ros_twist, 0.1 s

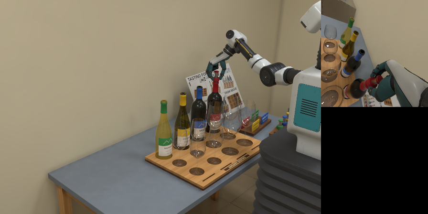R 666 -310 329, 0 0 -100, 71 71 0, 26, tips 15 25 124, 24 65 125, 6 67 125, -10 42 56, -22 42 51. Base. Camera -493 1298 989, 64 -66 -39, -72 -70 0

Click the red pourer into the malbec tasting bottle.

twist: {linear: {x: 0.000, y: 0.000, z: 0.000}, angular: {x: 0.00, y: 0.00, z: 0.00}}
gripper: {position: 0.031}
thumb: {thumb_x: 0.002, thumb_y: -0.029, thumb_z: 0.001}
index: {index_x: -0.006, index_y: 0.024, index_z: 0.001}
middle: {middle_x: 0.001, middle_y: 0.024, middle_z: 0.004}
ring: {ring_x: 0.000, ring_y: 0.000, ring_z: 0.000}
little: {little_x: 0.000, little_y: 0.000, little_z: 0.000}
cmd_vel: {linear: {x: 0.000, y: 0.000}, angular: {z: 0.00}}
